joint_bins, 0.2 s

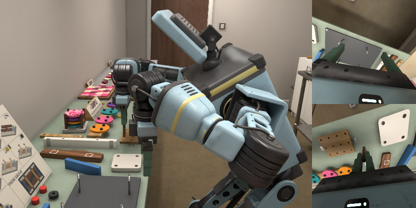R joints 124 26 -81 105 96 -99 89, 463 -76 134, -1 0 -100, 14 99 0, 11. L joints 136 76 -80 118 105 -110 45, 401 384 203, 0 0 -100, 0 100 0, 110. Torso joints 356. Base. Camera 448 1102 604, -10 -94 -32, -100 10 2

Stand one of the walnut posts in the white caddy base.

128 99 127 103 123 129 131 0 128 128 128 128 128 128 128 255 128 128 128 128
